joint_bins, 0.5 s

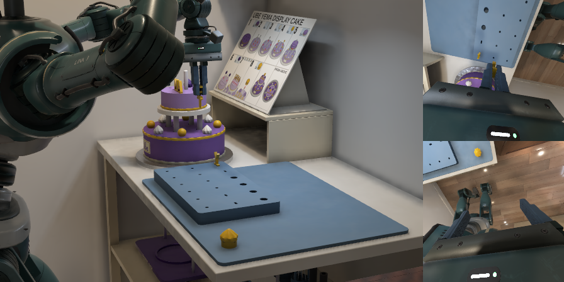R joints 128 69 -75 131 -43 115 -105, 231 -260 375, 0 0 -100, 0 -100 0, 110. L joints 101 45 -88 94 102 -95 -39, 483 200 249, 0 -10 -99, -100 -1 0, 7. Torso joints 405. Base. Camera -88 -1372 557, 35 90 -26, 93 -36 -1

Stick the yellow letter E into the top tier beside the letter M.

128 128 128 128 128 128 128 255 144 162 130 98 130 100 69 1 128 128 128 128
